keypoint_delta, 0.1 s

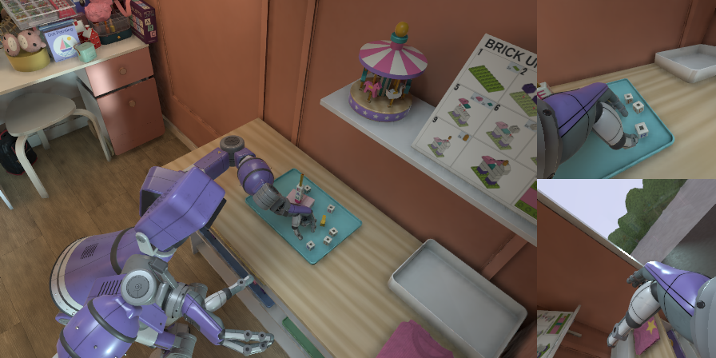R 11 693 304, 94 6 34, 33 10 -94, 96, tips 15 -12 123, 21 106 124, 4 106 125, -13 107 122. L 187 1111 767, 29 87 -39, -81 1 -58, 24, tips 15 -19 124, 15 -74 125, 6 -43 74, -10 -40 66. Base. Camera 1922, 3 74 68, 100 -5 0

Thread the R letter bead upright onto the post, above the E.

R500500500 L504505496496501497503501503t500501500i500501500m500500500r500500499 B500500500
